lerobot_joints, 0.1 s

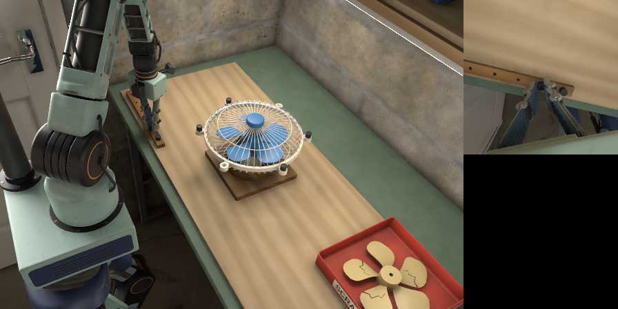R joints -46 37 10 114 -12 30 34, 291 358 50, 0 0 -100, 50 -87 0, 14. Torso joints 393. Base. Camera 7 -619 913, 36 61 -70, 88 -47 5
{"j1.pos": -45.9, "j2.pos": 36.7, "j3.pos": 9.8, "j4.pos": 114.2, "j5.pos": -12.1, "j6.pos": 29.9, "j7.pos": 34.3, "grip.pos": 10, "t1.pos": 393.3, "forward.pos": 0.0, "left.pos": 0.0, "turn_left.pos": 0.0}

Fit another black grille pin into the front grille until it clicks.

{"j1.pos": -45.6, "j2.pos": 35.5, "j3.pos": 10.2, "j4.pos": 114.4, "j5.pos": -11.8, "j6.pos": 30.9, "j7.pos": 34.1, "grip.pos": 0, "t1.pos": 393.4, "forward.pos": -0.1, "left.pos": -0.2, "turn_left.pos": 0.0}
